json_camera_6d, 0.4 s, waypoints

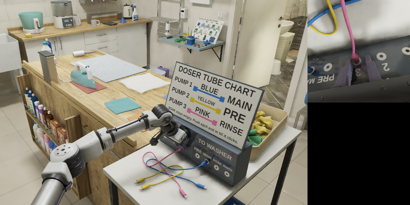R 115 183 1114, 38 61 69, -66 -34 67, 30. Camera 736, 0 -89 -45
{"arm": {"position": [0.115, 0.183, 1.114], "rotation": [-0.644, 0.713, -0.276, -0.662, -0.339, 0.668], "gripper": 0.030}}

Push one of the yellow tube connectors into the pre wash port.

{"arm": {"position": [0.085, 0.159, 1.076], "rotation": [-0.562, 0.752, -0.344, -0.754, -0.295, 0.587], "gripper": 0.030}}
